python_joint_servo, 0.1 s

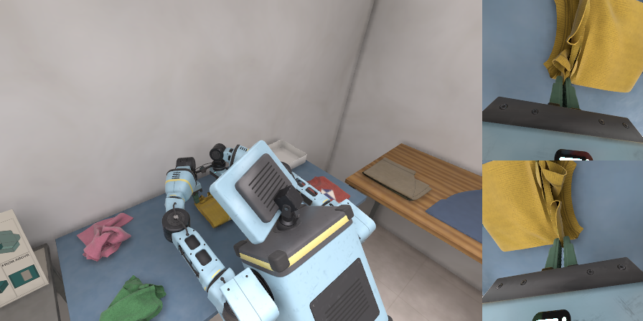R joints 138 0 -87 39 103 -103 -50, 651 -36 48, -14 8 -99, 99 2 -14, 7. L joints 139 12 -90 51 105 -101 -49, 652 101 45, -13 -9 -99, -99 1 13, 4. Torso joints 209. Base. Camera -176 475 911, 65 -50 -57, -60 -80 2
right.servo_j([2.415, -0.003, -1.524, 0.675, 1.796, -1.792, -0.871])
right.gripper.move(0.007)
left.servo_j([2.422, 0.201, -1.563, 0.883, 1.831, -1.758, -0.861])
left.gripper.move(0.004)
torso.move(0.209)
base.move(0.000, 0.000, 0.000)

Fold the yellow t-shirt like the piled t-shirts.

right.servo_j([2.413, -0.001, -1.523, 0.680, 1.796, -1.791, -0.869])
right.gripper.move(0.006)
left.servo_j([2.422, 0.195, -1.565, 0.872, 1.823, -1.754, -0.869])
left.gripper.move(0.000)
